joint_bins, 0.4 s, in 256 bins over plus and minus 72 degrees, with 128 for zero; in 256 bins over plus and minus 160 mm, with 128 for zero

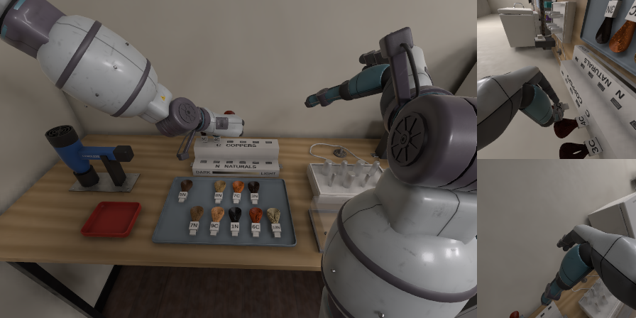R joints 62 -12 -17 139 -7 -89 60, 672 25 402, 62 68 -39, 79 -52 33, 119, tips 21 -14 152, 30 130 154, 6 130 155. L joints -13 134 12 117 -22 -30 76, 797 332 153, 77 35 -54, -42 91 -1, 7, tips 22 -38 152, 24 -77 154, 9 -55 79. Torso joints 399. Camera 226 36 541, 71 32 -63, 42 -91 0

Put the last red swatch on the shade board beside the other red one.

128 128 128 128 128 128 128 255 128 128 128 128 128 128 128 128 128 127 127 129 127 127 128 128 0 128 128 128 128 128 128 128 128 128 128
